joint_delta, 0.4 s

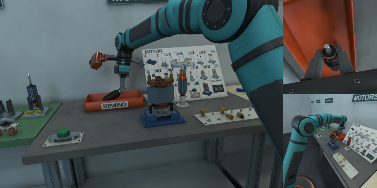R joints -2 28 72 8 76 -70, 946 60 86, 6 14 -99, -94 34 -1, 28. Base. Camera 110 379 313, 86 -43 -28, -47 -88 -6

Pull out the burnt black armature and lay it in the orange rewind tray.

R490515527421490525472 B500500500
